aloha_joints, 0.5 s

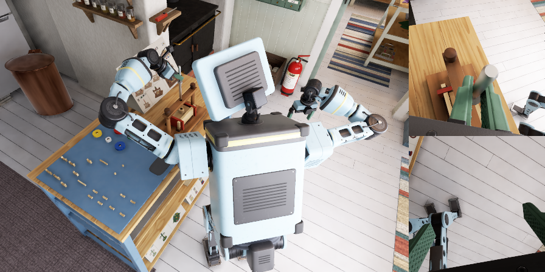R joints 134 90 -83 137 -77 102 -132, 326 -380 939, 1 -1 -100, 1 -100 1, 110. L joints -5 125 54 97 148 -62 -44, 530 224 1125, 22 -67 -71, -95 -31 0, 11. Torso joints 334. Base. Camera -501 345 1892, 63 -16 -76, -20 -98 4
[-0.088, 2.179, 0.937, 1.691, 2.579, -1.074, -0.764, 0.10, 2.332, 1.568, -1.457, 2.397, -1.345, 1.781, -2.298, 1.00, 0.334, 0.000, 0.000, 0.000]

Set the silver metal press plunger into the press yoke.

[-0.108, 2.168, 0.926, 1.713, 2.569, -1.050, -0.771, 0.00, 2.332, 1.569, -1.457, 2.397, -1.345, 1.781, -2.298, 1.00, 0.334, 0.000, 0.000, 0.000]
